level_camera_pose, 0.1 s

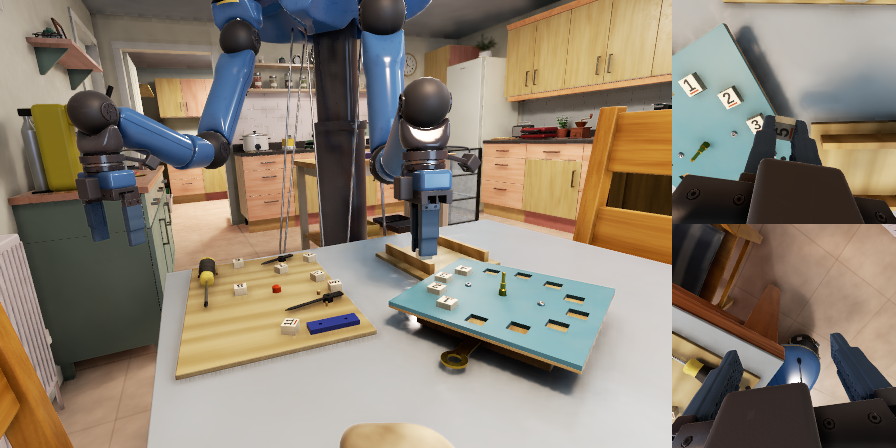R -420 164 651, 0 100 0, -91 0 42, 94. L 135 180 556, -1 100 -7, -16 7 98, 20. Base. Camera 267, -1 24 97, 100 5 0
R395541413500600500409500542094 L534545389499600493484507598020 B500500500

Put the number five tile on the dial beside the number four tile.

L539545389500600493500507600000
